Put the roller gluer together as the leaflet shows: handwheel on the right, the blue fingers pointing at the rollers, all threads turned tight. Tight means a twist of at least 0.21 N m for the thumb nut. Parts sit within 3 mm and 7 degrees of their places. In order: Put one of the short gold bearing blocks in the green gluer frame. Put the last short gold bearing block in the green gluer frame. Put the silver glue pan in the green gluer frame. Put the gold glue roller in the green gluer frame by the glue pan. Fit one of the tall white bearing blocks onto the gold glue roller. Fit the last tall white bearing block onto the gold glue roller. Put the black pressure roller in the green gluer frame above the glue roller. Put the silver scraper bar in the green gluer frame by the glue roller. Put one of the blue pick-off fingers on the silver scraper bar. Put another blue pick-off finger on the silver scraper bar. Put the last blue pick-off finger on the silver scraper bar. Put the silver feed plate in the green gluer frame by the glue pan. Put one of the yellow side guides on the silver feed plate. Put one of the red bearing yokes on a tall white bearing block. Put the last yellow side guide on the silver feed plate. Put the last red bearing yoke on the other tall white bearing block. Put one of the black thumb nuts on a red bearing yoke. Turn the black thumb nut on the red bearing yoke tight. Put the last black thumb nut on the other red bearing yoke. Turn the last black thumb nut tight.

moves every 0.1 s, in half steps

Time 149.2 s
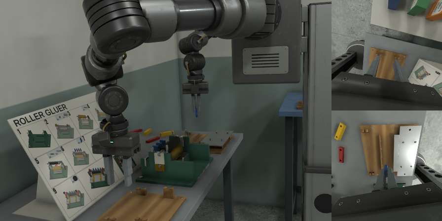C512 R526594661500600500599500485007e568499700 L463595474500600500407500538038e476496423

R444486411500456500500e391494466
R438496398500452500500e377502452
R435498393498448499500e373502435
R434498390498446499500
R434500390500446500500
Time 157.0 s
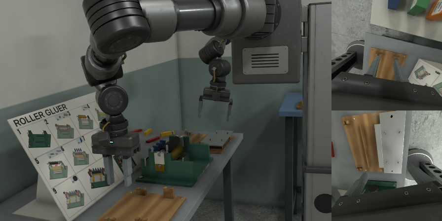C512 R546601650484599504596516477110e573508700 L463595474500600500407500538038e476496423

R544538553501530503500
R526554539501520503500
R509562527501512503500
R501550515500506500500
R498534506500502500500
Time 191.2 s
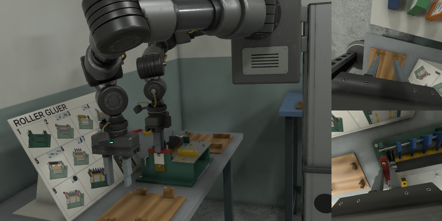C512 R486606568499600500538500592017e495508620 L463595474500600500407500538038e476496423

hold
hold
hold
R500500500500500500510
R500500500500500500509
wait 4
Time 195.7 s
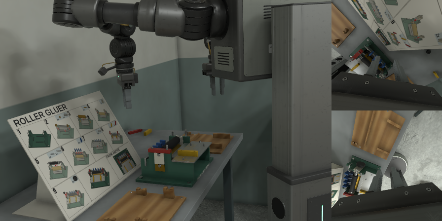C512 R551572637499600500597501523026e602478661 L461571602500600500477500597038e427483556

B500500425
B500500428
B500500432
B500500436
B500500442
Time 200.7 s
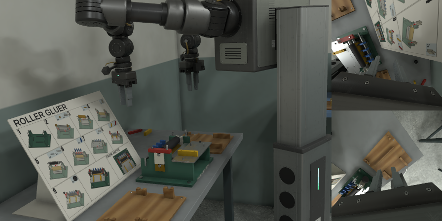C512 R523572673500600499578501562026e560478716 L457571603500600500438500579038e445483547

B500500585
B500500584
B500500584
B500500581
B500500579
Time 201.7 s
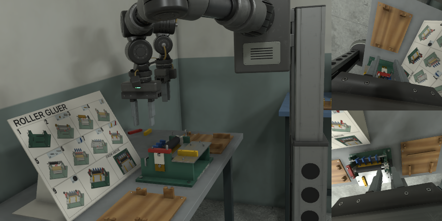C512 R494572618500600499529501596026e500478674 L480571522500600500404500530038e502483470

B500500561
B500500558
B500500552
B500500547
B500500542
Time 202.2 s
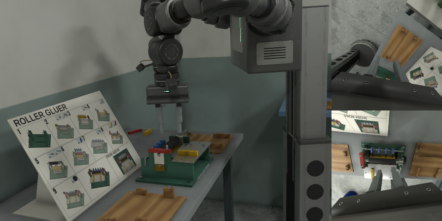C512 R493572597500600499508501600026e487478652 L499571500500600500400500509038e532483454

B500500537
L499498504 B500500532
B500500526
R499500504 B500500521
B500500515
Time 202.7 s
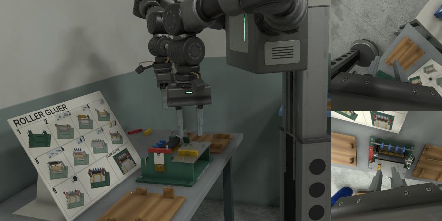C512 R494572585500600499496501600026e481478640 L511571490500600500400500497038e548483447

R499500504500502500500 L497500501 B500500509
hold
hold
hold
R500504500 L500504500
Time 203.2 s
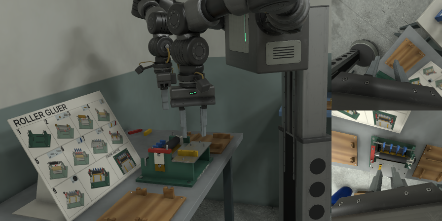C512 R494572584500600499496501600026e481478638 L512571488500600500400500496038e551483447

R500518500e500518500 L500518500e500518500
R500536500e500536500 L500536500e500536500
R500548500e500548500 L500548500e500546500
R500552500e498552499 L500552500e500550500
R500550500e498548499 L500550500e500548500
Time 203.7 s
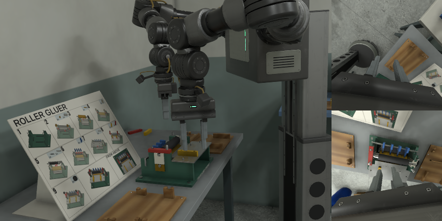C512 R494582584500600499496501600026e480487638 L512581488500600500400500496038e550492447

R500542500e500542500 L500542500e500542500
R500534500e502536501 L502534501e502538501
R502524501e502526501 L502522501e504530500
hold
hold
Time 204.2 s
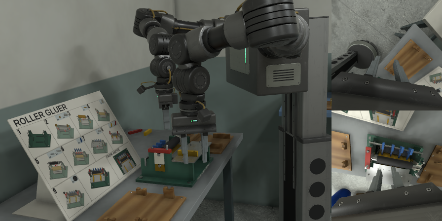C512 R494590584500600499496501600026e481495638 L512589488500600500400500496038e551501447

hold
hold
hold
R496504518500496500506
R492506538500490500500
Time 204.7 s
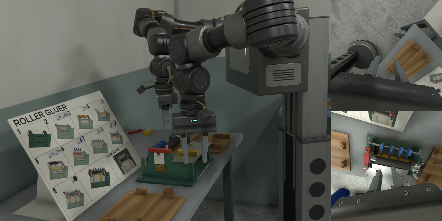C512 R493590586500600499494501600026e480495639 L512589488500600500400500496038e551501447

R488510562500484500500
R484514584500480500500
R481518602500476500500
R479520614500474500500
R477522619500472500500e498506614
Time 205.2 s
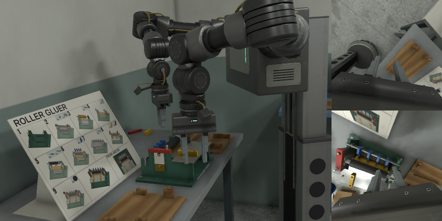C512 R489594611500600499473501596032e477497661 L512589488500600500400500496038e551501447

R478522618500472500500
R478520618500472500500
R478520618502472501500
R478520618502472501500
R477522619500472500500e537508612
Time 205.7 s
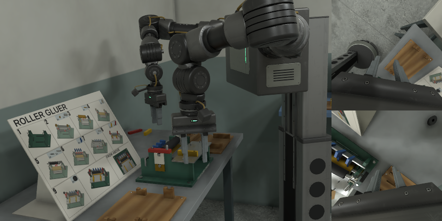C512 R483600643500600499449501586032e482500693 L512589488500600500400500496038e551501447

R478520616500472500500
R478520616500472500500
R478522616500472500500e558530603
R477522619502470501500e562534596
R478520618502470501500e560520580
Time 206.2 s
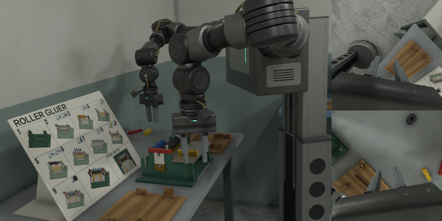C512 R477606675500600500428501569032e496506721 L512589488500600500400500496038e551501447

R478520618500470500500e564522575
R476520615500472500500e561526565
R478522616502472501500
R477520613501472503500 L500500500
R479520607500474500500e542520535 Le500498500
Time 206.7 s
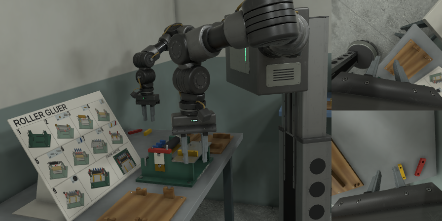C512 R471612706500600499412501548032e512511737 L512589488500600500400500496038e551501447

R483516592500478500500e531520525
R486518572502482501500
R489530553501486503500
R493540536502490501500
R496538518
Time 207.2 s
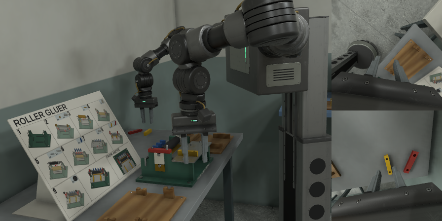C512 R469619722501600500407501536032e516516740 L512589488500600500400500496038e551500447

R496530505
R499516502
R500504500499500502500
hold
hold
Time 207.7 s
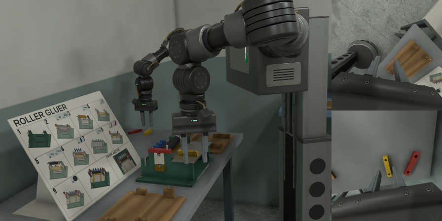C512 R468622722500600500407500536032e515518739 L512589488500600500400500496038e551500447

hold
hold
hold
R500510500
R499524502500502500500
R497534501
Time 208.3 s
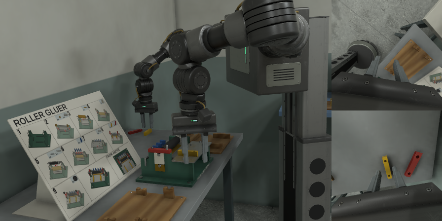C512 R468626722500600500407500537032e515519739 L512589488500600500400500496038e551500447

R497536501
R500530500
R500520500
R500508500
hold
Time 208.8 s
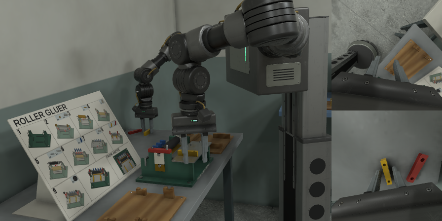C512 R468631722500600500407500537032e513522737 L512589488500600500400500496038e551500447

hold
R500500500500500500468
hold
hold
hold
hold
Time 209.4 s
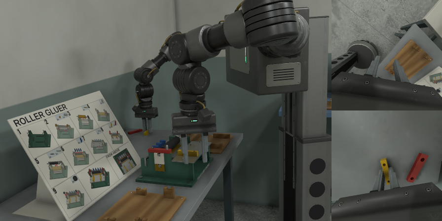C512 R468632722500600500407500537013e513522737 L512589488500600500400500496038e551500447

hold
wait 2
R500480500
R500458500
R502434494500498500500
R507418486500496500500
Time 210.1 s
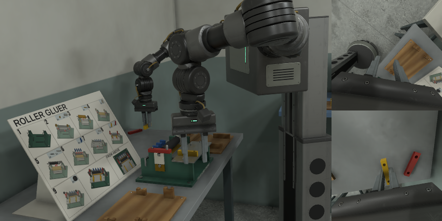C512 R468621722499600500407500536013e515519739 L512589488500600500400500496038e551500447

R514414467501488498500
R524422447501482498500e511462506
R532442426501474498500e497468497
R539464412499468497500
R542476398499464497500
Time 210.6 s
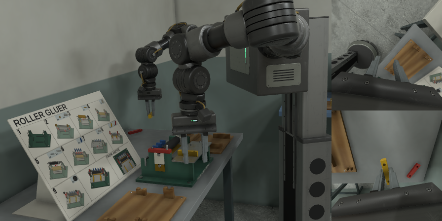C512 R476605704500600500401500515013e517510741 L512589488500600500400500496038e551500447

R547484390498462499500
R552486383500460500500
R554486379501458498500e435482446
R553486381499458497500e429482433
R551484380498458499500e424484416
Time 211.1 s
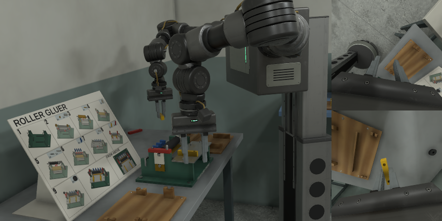C512 R489601673500600500403500477013e503507728 L512589488500600500400500496038e551500447

R553486381498458499500
R550486382501458498500
R552486383501458498500
R552484383498460499500e438484357
R552484383498460499500e450464341
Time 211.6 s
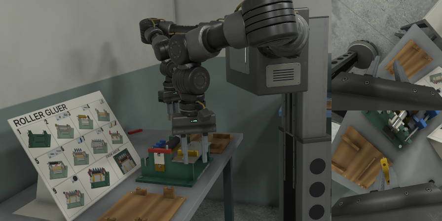C512 R502597641500600500419500442013e482504696 L512589488500600500400500496038e551500447

R553484381501458498500e462458328
R550484384501458498500e482470335
R549486386498460499500e498482350
R547486392498462499500
R543488401498466499500
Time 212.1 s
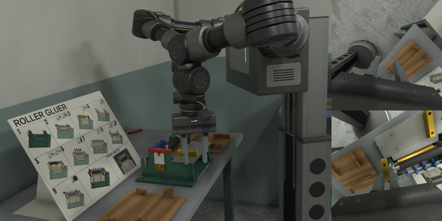C512 R515593610500600501446501416013e478496653 L512589488500600500400500496038e551500447

R538502414500470500500
R534520427500474500500
R524542447498480499500
R514558467498488499500
R506554485
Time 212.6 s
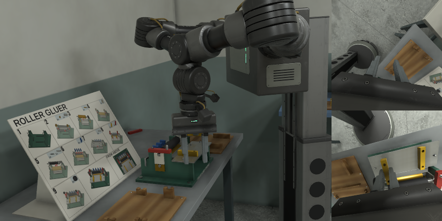C512 R522603595501600501462501408013e481504632 L512589488500600500400500496038e551500447

R501538496499498502500
R500518500
R502506501
hold
hold
hold
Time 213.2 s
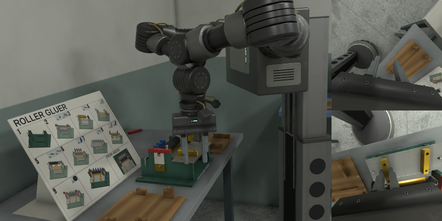C512 R522606595500600500462500407013e481509630 L512589488500600500400500496038e551500447

hold
hold
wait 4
R497502501
R497506503498500499500
R497508501
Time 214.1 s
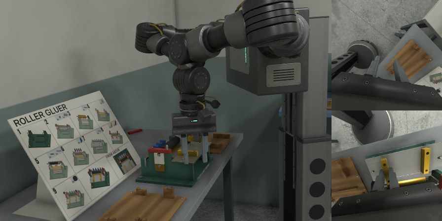C512 R522607595500600500462500407013e481510631 L512589488500600500400500496038e551500447

R499510502
R499512502
R502512501
R500512500
R500510500
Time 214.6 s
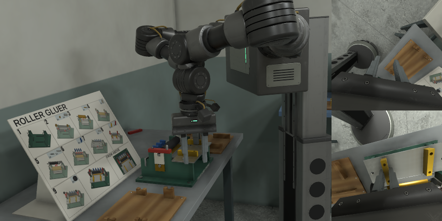C512 R522610595500600500462500407013e481513631 L512589488500600500400500496038e551500447

R500510500
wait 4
R500502500
hold
R500504500
hold
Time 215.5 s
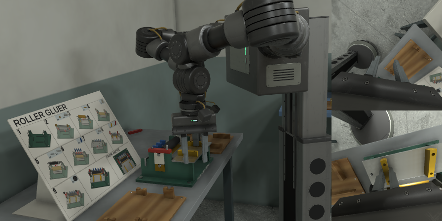C512 R521611595500600500462500407013e481514631 L512589488500600500400500496038e551500447

R500500500
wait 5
R500500500500500500510
R500500500500500500509
hold
hold
